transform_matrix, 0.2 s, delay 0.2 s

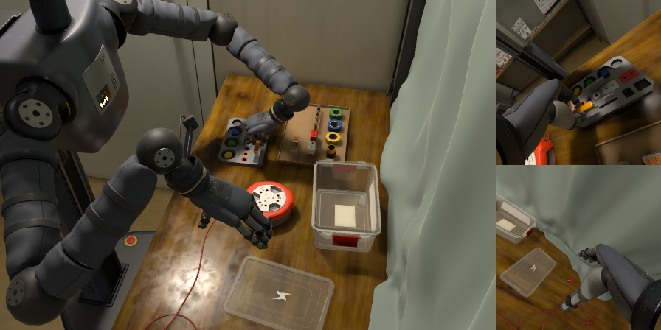R 490 -312 383, 0 0 -100, 100 0 0, 96, tips 15 -12 123, 21 106 124, 4 106 125, -13 107 122, -28 104 102. L 427 253 64, -5 0 -100, 100 4 -5, 2, tips 15 -35 124, 16 -59 125, 7 -45 63, -10 -42 56, -22 -41 51. Base. Camera 646 -854 1123, -16 68 -72, 98 19 -4
right matrix: 0.000 1.000 -0.001 0.490 1.000 0.000 0.000 -0.312 0.000 -0.001 -1.000 0.383; gripper: 0.096; thumb: 0.015 -0.012 0.123; index: 0.021 0.106 0.124; middle: 0.004 0.106 0.125; ring: -0.013 0.107 0.122; little: -0.028 0.104 0.102
left matrix: -0.037 0.998 -0.051 0.427 0.999 0.037 -0.004 0.253 -0.002 -0.051 -0.999 0.064; gripper: 0.002; thumb: 0.015 -0.035 0.124; index: 0.016 -0.059 0.125; middle: 0.007 -0.045 0.063; ring: -0.010 -0.042 0.056; little: -0.022 -0.041 0.051
base: 0.000 0.000 0.000

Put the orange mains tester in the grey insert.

right matrix: 0.000 1.000 0.000 0.490 1.000 0.000 0.000 -0.312 0.000 0.000 -1.000 0.383
left matrix: -0.039 0.998 -0.050 0.424 0.999 0.038 -0.004 0.252 -0.002 -0.050 -0.999 0.051; gripper: 0.001; thumb: 0.018 -0.051 0.119; index: 0.018 -0.043 0.119; ring: -0.010 -0.043 0.055; little: -0.022 -0.042 0.051
